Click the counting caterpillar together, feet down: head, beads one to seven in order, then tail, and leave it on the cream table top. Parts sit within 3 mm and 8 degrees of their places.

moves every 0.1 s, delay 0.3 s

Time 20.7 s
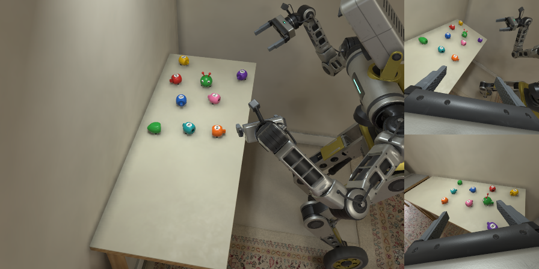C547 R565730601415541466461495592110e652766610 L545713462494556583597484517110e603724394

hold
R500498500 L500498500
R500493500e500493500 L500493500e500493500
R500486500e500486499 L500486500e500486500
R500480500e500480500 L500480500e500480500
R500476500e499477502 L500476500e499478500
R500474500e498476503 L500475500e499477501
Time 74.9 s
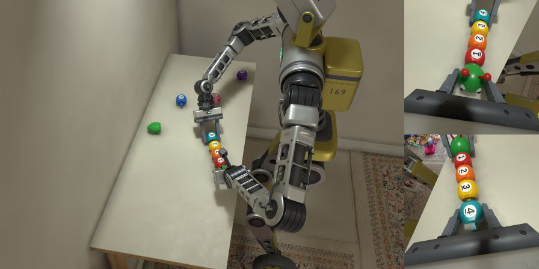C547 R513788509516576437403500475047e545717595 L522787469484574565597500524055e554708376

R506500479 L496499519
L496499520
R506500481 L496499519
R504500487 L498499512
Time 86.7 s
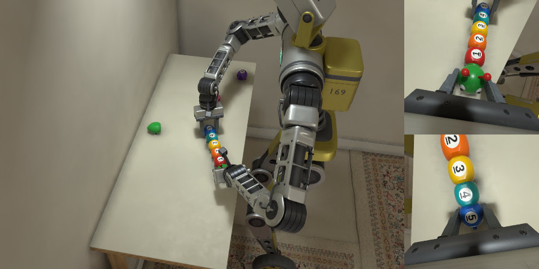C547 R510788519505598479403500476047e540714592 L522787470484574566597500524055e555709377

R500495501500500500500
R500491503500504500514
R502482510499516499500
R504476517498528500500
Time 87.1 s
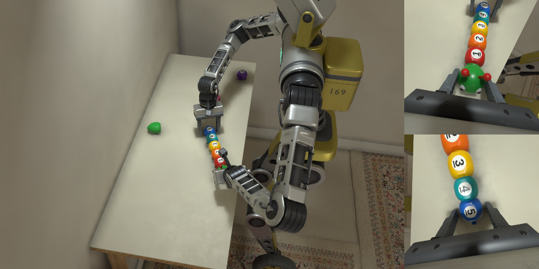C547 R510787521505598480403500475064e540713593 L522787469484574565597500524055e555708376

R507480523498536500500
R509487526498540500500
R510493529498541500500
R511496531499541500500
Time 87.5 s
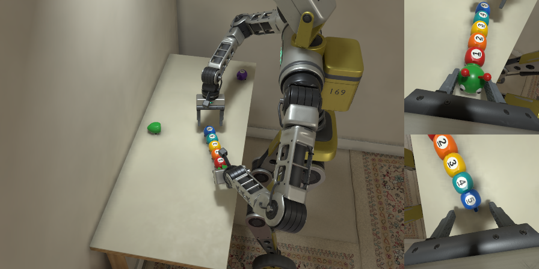C547 R511779526498597478400499505078e544711599 L522787469484574565597500524055e555708376

R511498533499541501500
R512499534499541501500
R513500535499542501500
R513501536499542502500e529490513
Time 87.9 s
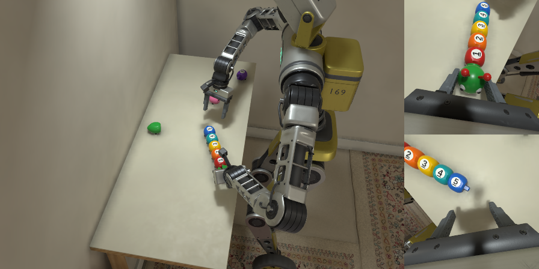C547 R515776539485597481421500562078e558710610 L522787469484574565597500524055e555708376

R513501536499541502500
R514501537499541502500
R515502538500542502500
R516502538501542501500
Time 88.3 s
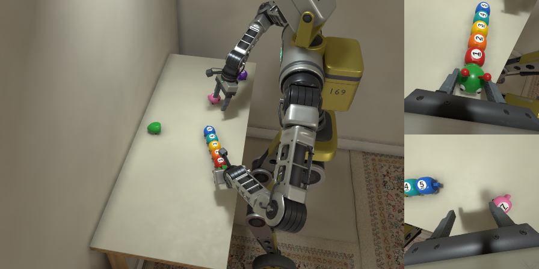C547 R521776555473596492472500596078e572707617 L522787469484574565597500524055e555708376

R516501537501541501500
R516500538501541502500
R517500538501541502500
R517500537501542501500
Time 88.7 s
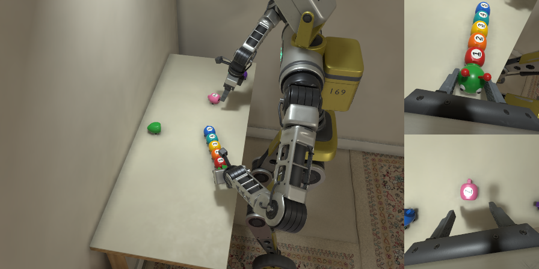C547 R527777571472595510533500594078e583702620 L522787469484574565597500524055e555708376

R517499536501542501500
R518499536502541501500
R518498535502541500500
R518497534502541500500
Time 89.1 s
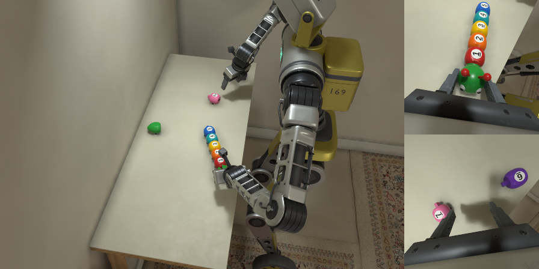C547 R534777587481595527582500557078e589697622 L522787469484574565597500524055e555708376

R518496533502540500500
R517495531502538500500
R514496525501532500500
R510497518501525499500
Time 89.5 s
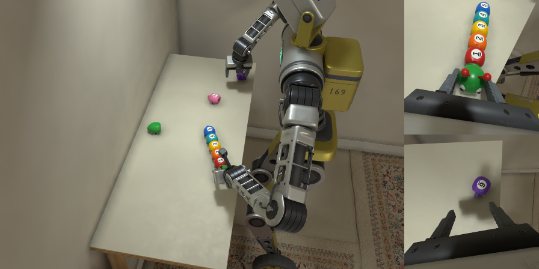C547 R542776603500594535600500499078e592692624 L522787469484574565597500524055e555708376

R506498511501515499500
R503499505501507500500
R501500502500503500500
R500500501
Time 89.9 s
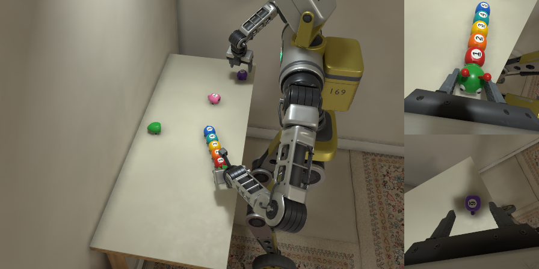C547 R548774613517593533590500456078e594688624 L522787469484574565597500524055e555708376

hold
hold
R501505500500501500500
R501512501500503500500
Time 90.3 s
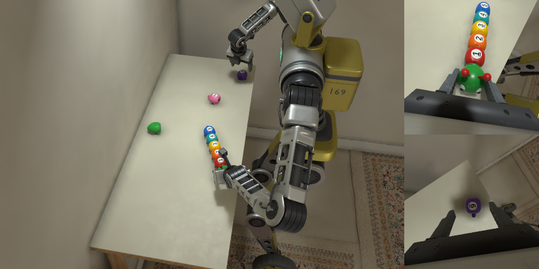C547 R548774614518593533588500452078e594687625 L522787469484574565597500524055e555708376

R502521502500505500500e494509499
R503526504500507500500
R502525504500507500500
R503521503501506500488
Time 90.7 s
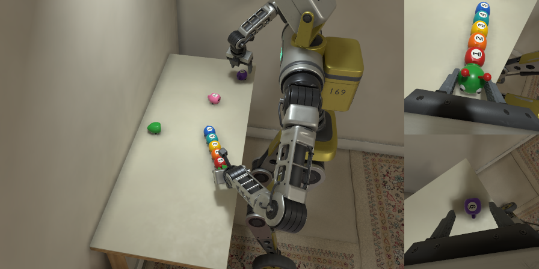C547 R548777614519593532586500449078e593689624 L522787469484574565597500524055e555708376

R502513501
R501506500500501500500
R500502501
hold
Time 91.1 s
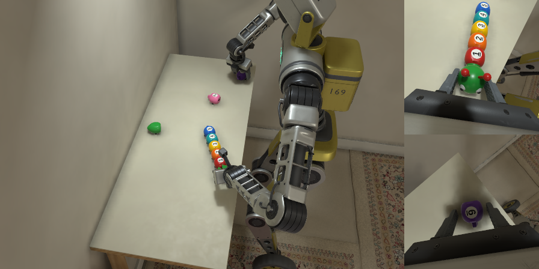C547 R550787615522593531581500442066e591694623 L522787469484574565597500524055e555708376

R500500500
R500500500500500500468
hold
hold
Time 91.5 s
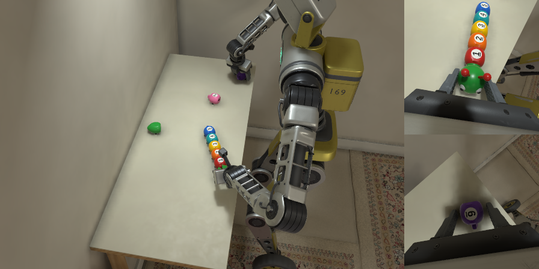C547 R550788615522593530581500441066e590695623 L522787469484574565597500524055e555708376

hold
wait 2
R498497498500495500500
R496494495500488500500
R491492490500476500500
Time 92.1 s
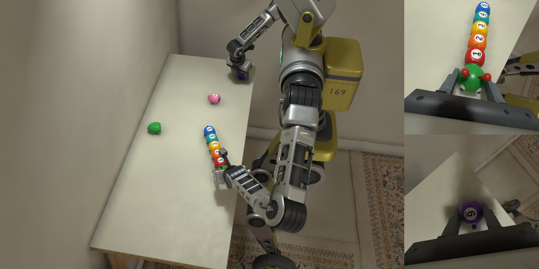C547 R550788615522593531581500441047e590695623 L522787469484574565597500524055e555708376

R487492485500466500500
R484491481500461500500
R482491478500459500500
R481491475500459500500
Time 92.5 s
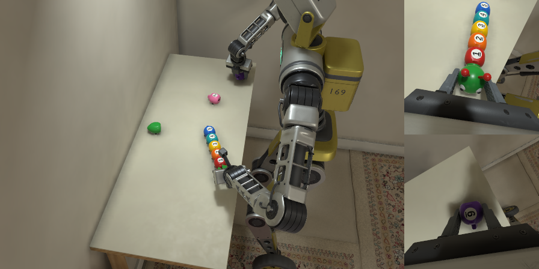C547 R547786612514593535593500464047e591694623 L522787469484574565597500524055e555708376

R480491474500459500500
R479490473500459500500
R480489471500459500500
R480489470500459500500
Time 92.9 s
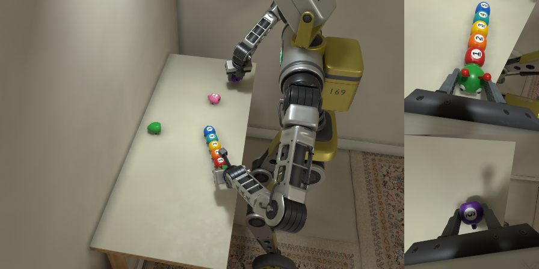C547 R539782602491593537597500525047e591694623 L522787469484574565597500524055e555708376

R480490470500459500500
R480490470499459500500
R480490469499459500500
R481490469500459500500
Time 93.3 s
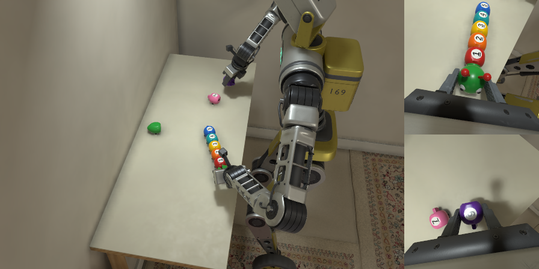C547 R530777590471593525564499576047e590694623 L522787469484574565597500524055e555708376

R482491468500459500500e489500500
R483492468500459500500
R483492468500458500500
R484494468500458500500
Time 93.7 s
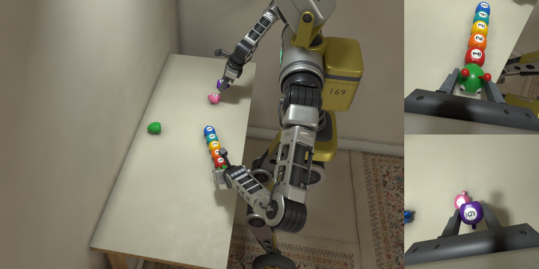C547 R522773576463593503508500600047e588694623 L522787469484574565597500524055e555708376

R485494468500458501500
R486496469500459500500
R487498470500459500500
R488501471500458500500
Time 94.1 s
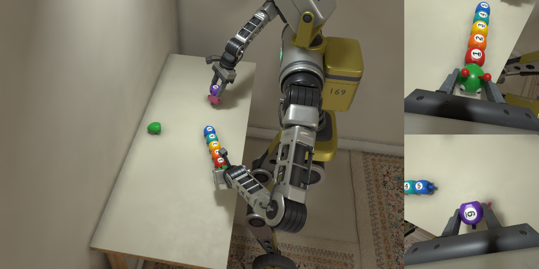C547 R515770562468593481448500586047e581696622 L522787469484574565597500524055e555708376

R489505472500458500500e464509486
R490510472500459500500
R492517473500460501500
R495526476500464501500
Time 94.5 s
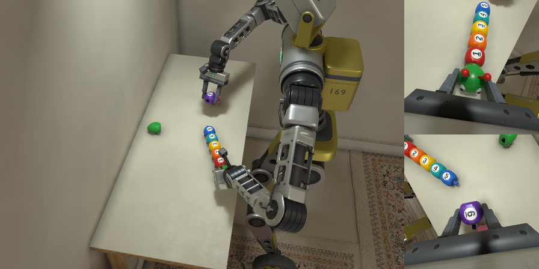C547 R509770549485593465408500540047e569701618 L522787469484574565597500524055e555708376

R497533481500471500500
R499531487500482500500
R500525492500491501500
R500515497
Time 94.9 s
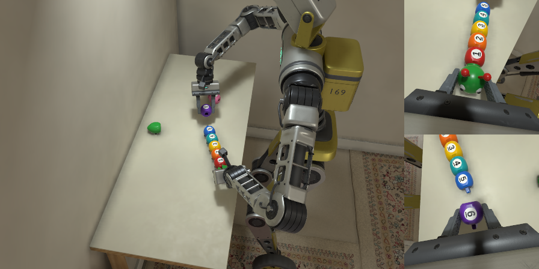C547 R506779538506593462401500485047e553707609 L522787469484574565597500524055e555708376

R500507499
hold
hold
R500500500
